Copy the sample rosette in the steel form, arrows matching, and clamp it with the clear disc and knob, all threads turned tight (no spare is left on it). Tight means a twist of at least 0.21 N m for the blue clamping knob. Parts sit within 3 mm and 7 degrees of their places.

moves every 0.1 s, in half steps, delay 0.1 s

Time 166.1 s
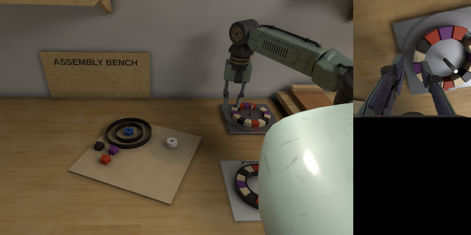C535 R552619447500600500599500490029e602567371

R425496464500408500500e481506512
R424500465498408501500e478506514
R424500465498408501500e474508515
R424500465500408500500e472510516
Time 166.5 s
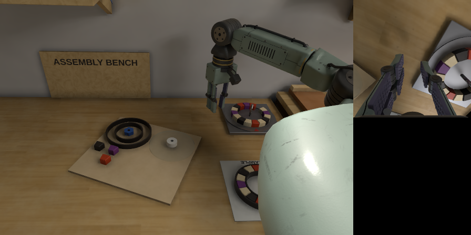C535 R537618439500600500585500553029e598568373

R425500464500408500500e470510515
R423500463500406500500e467508515
R424500465500406500500e463512516
R424500465498406501500e459510516
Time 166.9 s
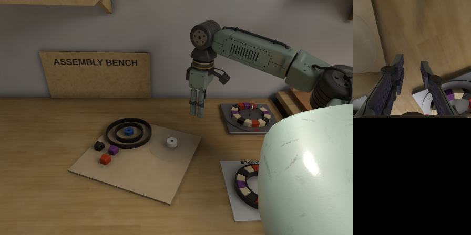C535 R521618432500600500535500594029e592570377

R424500465498408501500
R424500465500408500500
R421500464501406502500e452512516
R424500465500406500500e450508512
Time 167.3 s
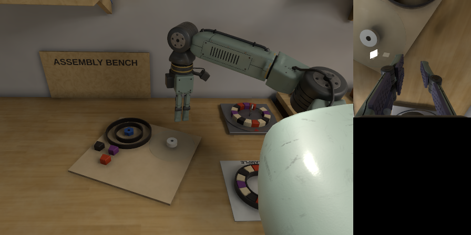C535 R505618425500600500470500595029e583573380

R423500463500404500500e446512512
R424502465500406500500e446514509
R424500465498408501500e443508507
R424500465498408501500e439506504
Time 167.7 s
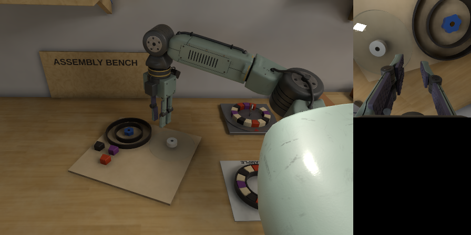C535 R489618418500600500417500556029e572575383

R423500463501406502500e435506504
R426500466501408502500e440510501
R423498463501406502500e436510499
R424500465500406500500e432508494
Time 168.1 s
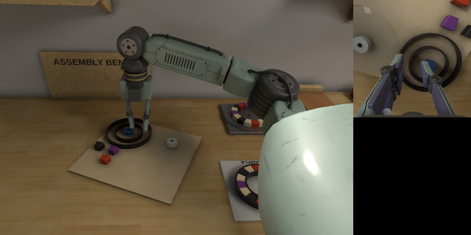C535 R474618410500600500400500493029e559576383

R424502465500406500500e430506491
R424502465500406500500e431506488
R426502466501412502500e433506487
R434504468501420502500e444508486
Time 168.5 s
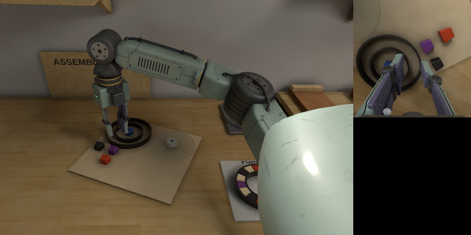C535 R458618403501600500426500433029e544578382

R444506474501432502500e451508487
R462510483500452500500e468508490
R477514489500470500500
R488514495500484500500
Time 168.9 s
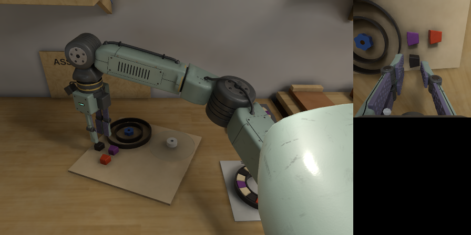C535 R448620398501600500461500408029e534579379

hold
hold
hold
R502504499
R501512497
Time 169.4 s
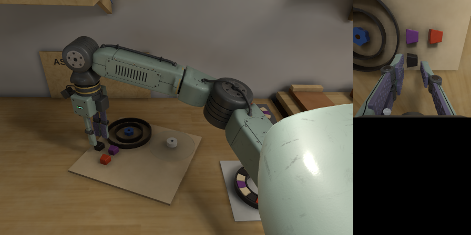C535 R447621398500600500465500406029e532580379

R502522499
R500528500
R500526500
R500518500
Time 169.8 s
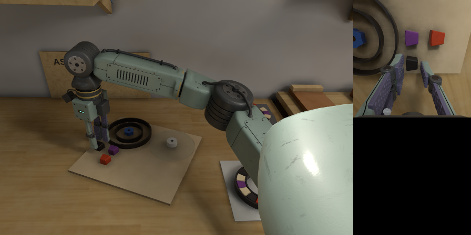C535 R447625398500600500465500406029e533582379

R500508500
hold
hold
R500500500500498500489
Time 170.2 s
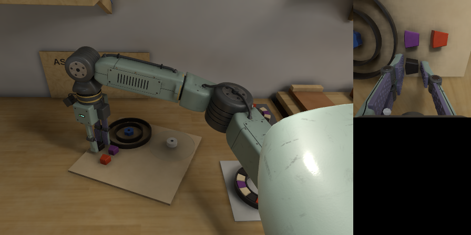C535 R447627398500600500465500406029e533584380

hold
hold
hold
R500500500498500501495
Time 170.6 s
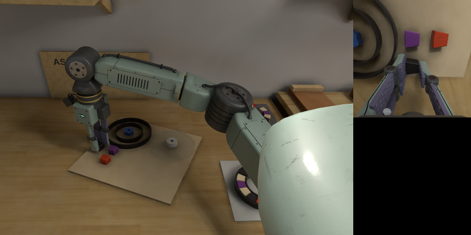C535 R447627398500600500465500406022e533584380

hold
R500494500500502500500
R500480500
R506468504500514500500e507478496
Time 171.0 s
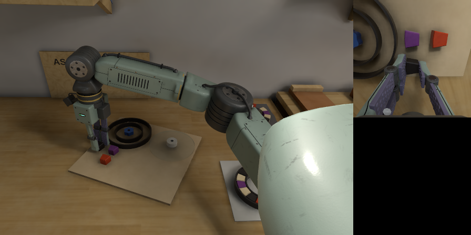C535 R447627398500600500465500406021e534584380

R521460510500536500500e518472500
R540464518500560500500e535476507
R557476523500580500500e551484512
R566488529500592500500e559490515
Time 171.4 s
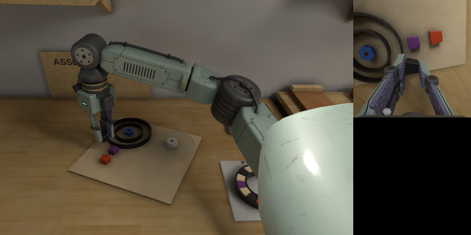C535 R452619400500600500439500421021e537579380

R570496532499596498500e564490512
R569496530499594498500
R569496530499596498500
R568494528500596500500e561490505
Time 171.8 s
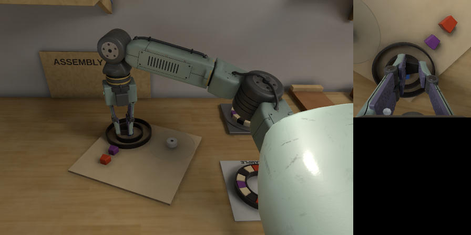C535 R468618407500600500401500485021e553577383

R569496530500596500500e564488501
R569494530500596500500e560486499
R566496529497594499500e556486496
R568494528499596498500e555486494
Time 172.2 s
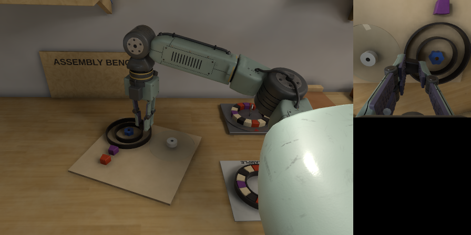C535 R481617412499600500410499543021e563575383

R569494530499596498500e555486492
R568494528500594500500e554486491
R567494531500594500500e550484488
R567494531500596500500e547484487
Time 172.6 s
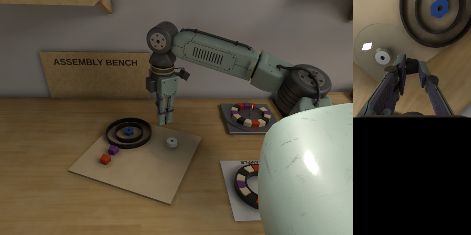C535 R495616418499600500457500590021e575572382

R569494530499598498500e546484485
R569496530499596498500e545484484
R569496530499596498500e543484483
R569494530500596500500e542482481
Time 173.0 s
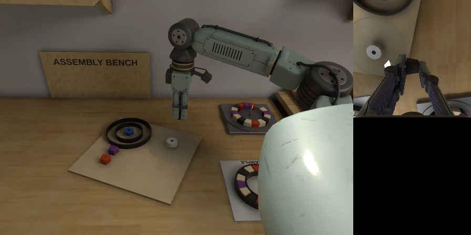C535 R511615425500600500532500595021e587568378

R569494530500596500500e539482480
R572494531500598500500e537484481
R569494530499596498500e534482478
R566494529499594498500e531490482
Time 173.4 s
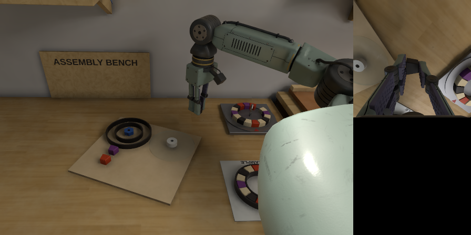C535 R523614430499600500580501560021e593565375

R569494530500596500500e531506491
R570494532502596499500
R569496530499596498500
R569496530499598498500e519488484
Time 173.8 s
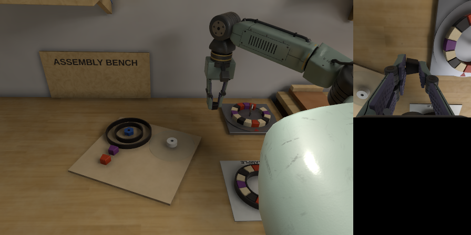C535 R538613436500600500600500497021e599565372

R569494530500596500500e517486485
R568494528502594499500e518492486
R569494530502596499500e520508494
R569496530500596500500
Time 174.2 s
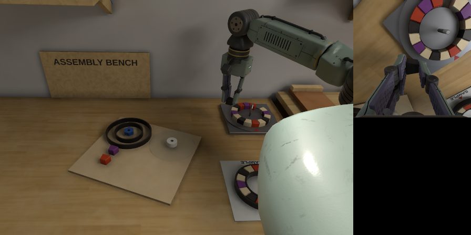C535 R552611442500600500576500435021e603563369

R572496531500598500500
R569494530500596500500
R568494528499596498500e498490496
R566500529499594498500e497492495
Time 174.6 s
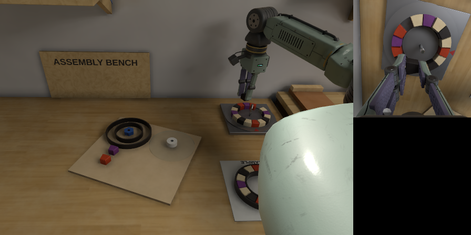C535 R566610448499600500517500401021e605565369

R566510529501596497500e498498501
R553526525502590499500e505510502
R538542517502580499500e510514502
R521544510500562500500e511514499
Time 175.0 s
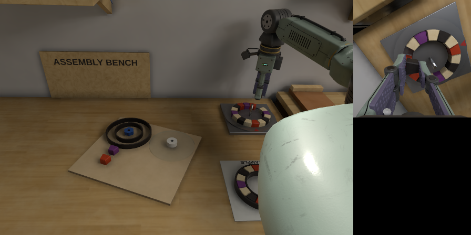C535 R578614454500600500453500412021e605565368

R509534504500540500500e507510501
R502520499500520500500e506504499
hold
R500502500
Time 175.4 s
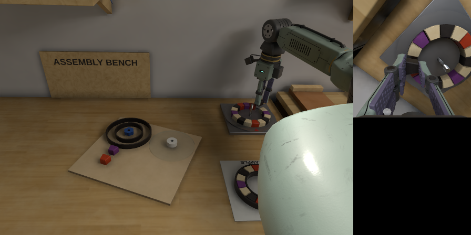C535 R580620454500600500432500427021e607567369

R500500500500500500500
R500500500
R500502500
R500508500
R500518500
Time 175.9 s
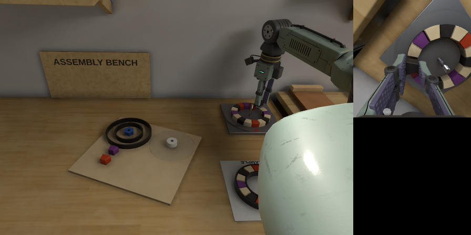C535 R580620454500600500432500427021e607567369

R500528500
R500528500
R498522501
R500512500
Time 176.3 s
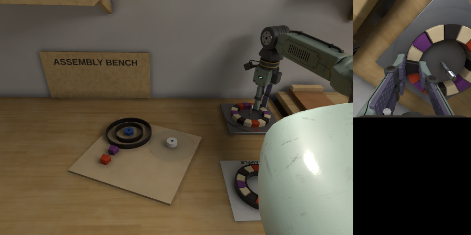C535 R580626454500600500432500427021e608569369

hold
hold
hold
R498502501500500500510
R498502501500500500508
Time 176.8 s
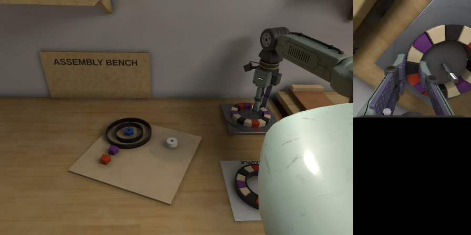C535 R580626454500600500432500427021e609570369

hold
hold
R500492500
R500480500500498500500
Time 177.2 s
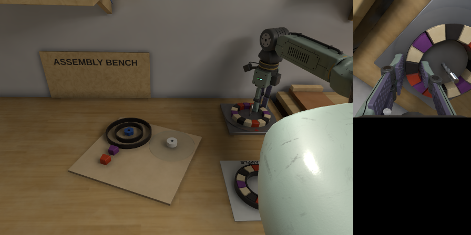C535 R580627454500600500432500427029e608570369

R497458499500488500500
R494434496500474500500e485472497
R470426489500456500500e479466497
R436436476500440500500e479468497
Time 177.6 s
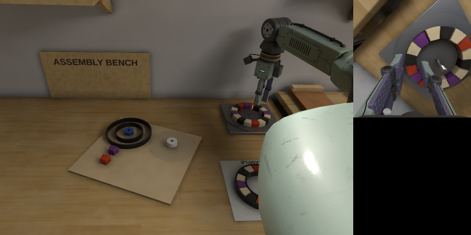C535 R579617454500600500441500419029e607567369

R405462463500432500500e484478499
R389484458500428500500e485486501
R383500456500428500500e481496507
R382506454498428501500e480518519
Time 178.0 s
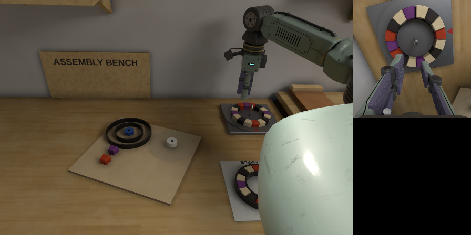C535 R560610447500600500486500401029e603562368

R380506453498426501500e474526524
R382506454498428501500e465520524
R383506456500428500500e455510523
R383504456501428502500e449508524
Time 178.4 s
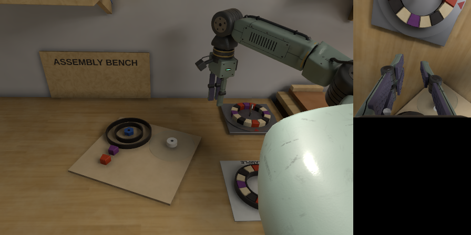C535 R535611437500600500538500407029e598565372

R382506454499428503500e443510525
R380506453498428501500e436510524
R382506454500428500500e429510523
R380504453500426500500e422508519
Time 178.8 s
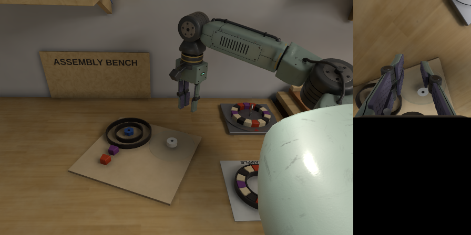C535 R511612428500600500579500438029e586567377

R385504455500428500500
R382504454501428502500
R380506453499426503500
R381506455500428500500e404512502
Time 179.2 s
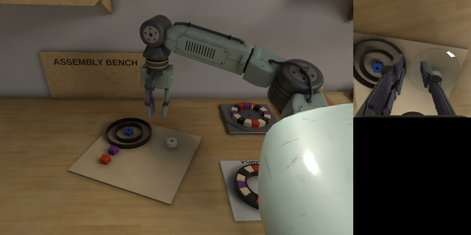C535 R487613419500600500599500485029e569569381

R380506453500426500500e397498492
R385508455501428502500e403498486
R396516459501434502500e412510486
R417532468501444502500e428524492
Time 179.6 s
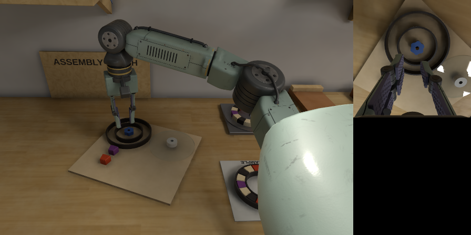C535 R462614409500600500593500536029e548570380

R443538480501458502500e453524495
R473536491501474502500e480518501
R491524496500486500500
R500512500
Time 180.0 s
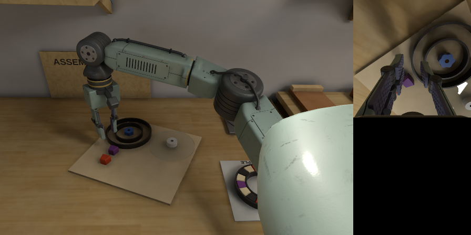C535 R452622406500600500580500560029e537574379

hold
hold
hold
R500504500501500502486
R500510500
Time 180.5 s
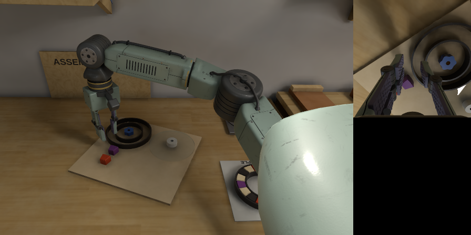C535 R452622406500600500580500560029e537575379

R500518500
R499524498
R501522497
R502516499
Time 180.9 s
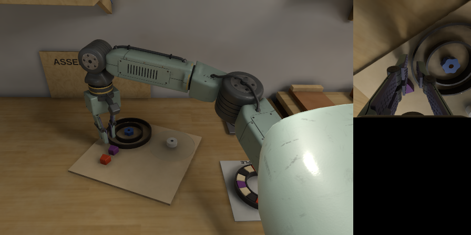C535 R452626406500600500580500561015e538577380

hold
hold
hold
R498500501500500500485
hold
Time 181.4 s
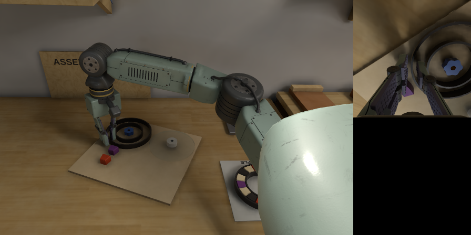C535 R452627406500600500580500561015e539578380

R500500500
hold
hold
hold
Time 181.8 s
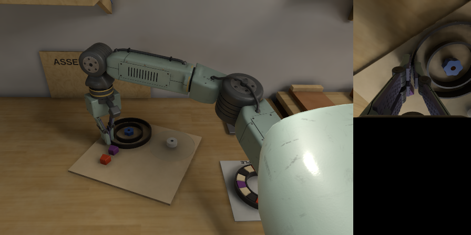C535 R452628406500600500580500561003e539578380

hold
hold
R500494500
R500486500
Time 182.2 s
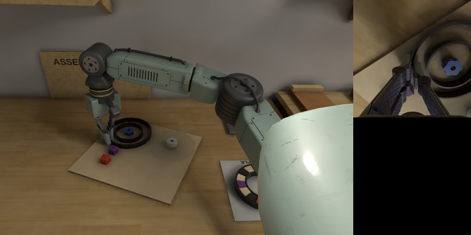C535 R452627406500600500580500561003e539578380

R504470500
R515454503
R537450510e531472500
R567464517e560476508
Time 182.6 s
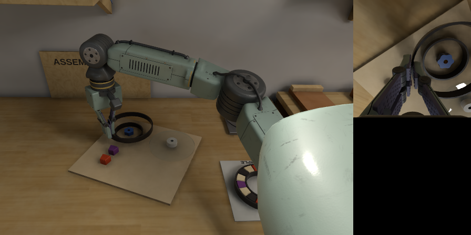C535 R454620406499600500580500561003e539576380

R591480525e583484514
R599490528e591492512
R599492528e590496508
R599494526e582494503
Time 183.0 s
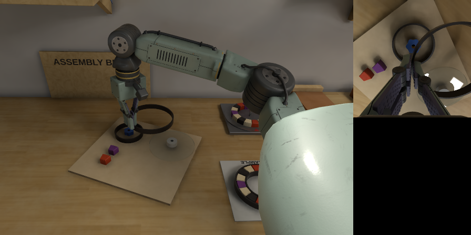C535 R472616411499600500580501561003e555572382

R597492527
R596492525
R599492526
R599492528e577498488
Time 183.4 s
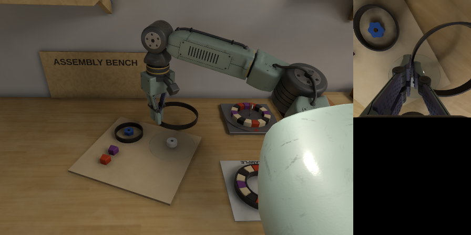C535 R492615416499600500580500561003e572571382

R599492526e572494483
R599490526e569494481
R596490525e564500481
R598490529e563502479
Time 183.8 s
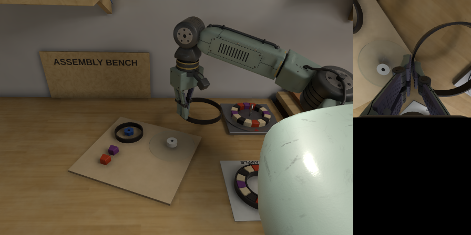C535 R513613422499600500580500561003e588571378

R597494527e559502479
R596492525e555502476
R599494526e554502475
R597496527e548504475
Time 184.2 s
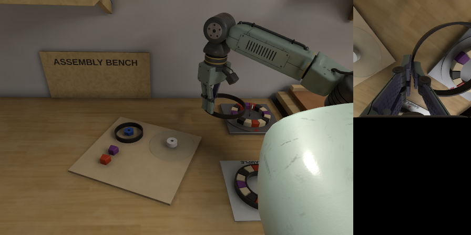C535 R533611427499600500580501561003e601572374

R597500527e546506476
R599502526e545508475
R578514521e536512482
R547538512e526520489
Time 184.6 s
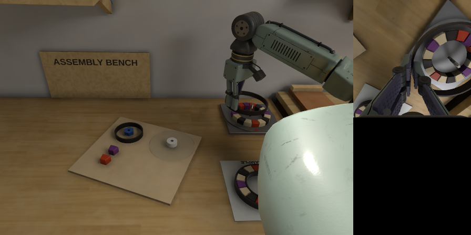C535 R553611432499600500580501561003e611573368

R516550505
R503542501
R500522500
hold
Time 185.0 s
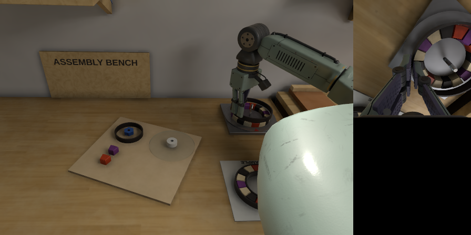C535 R557620433500600500580500561003e615577367

hold
hold
R498502501
R498506505
R499510507
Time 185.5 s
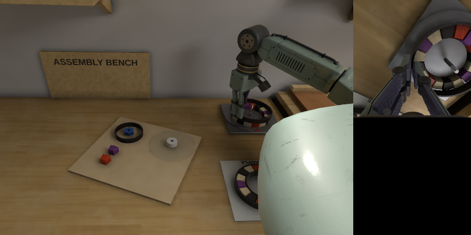C535 R557620433500600500580500561003e615578367

R500512504
R501512502
R501512502
R501508502
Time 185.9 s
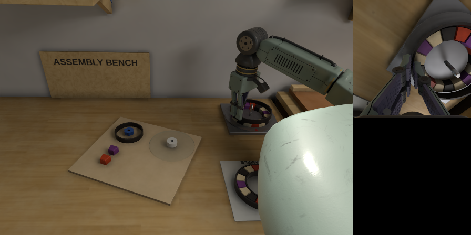C535 R556622434500600500580500560003e615579368

hold
hold
R500498500
R499496498
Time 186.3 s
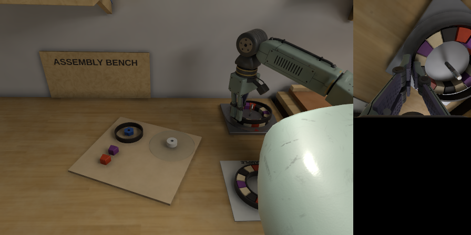C535 R557623434500600500580500560003e615580368

R498496496
R498498496
R498502496
hold
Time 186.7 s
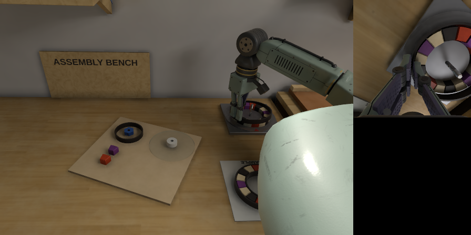C535 R556623434500600500580500561003e615580368

R500504500
hold
hold
hold
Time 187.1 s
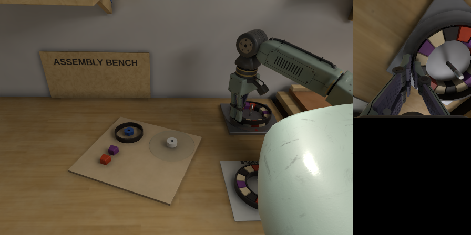C535 R556623434500600500580500561003e615580368

R500500500500500500510
R500500500500500500509
hold
hold
R500498500
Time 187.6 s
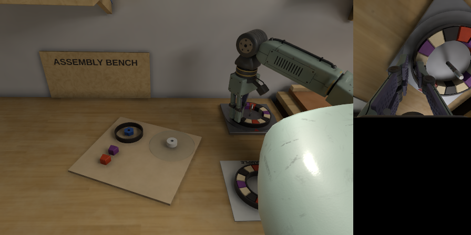C535 R556623434500600500580500561015e615580368

R500486500
R493474499
R461474490e478478509
R427482481e464480518
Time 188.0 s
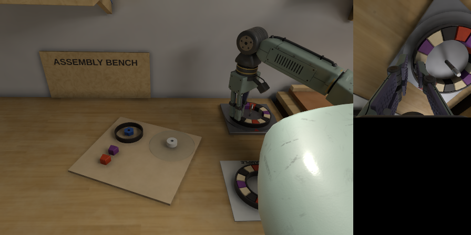C535 R556621434500600500580500561015e615579368

R397492474e449486528
R382496470e437490534
R377500470e429494536
R375500470e422494535
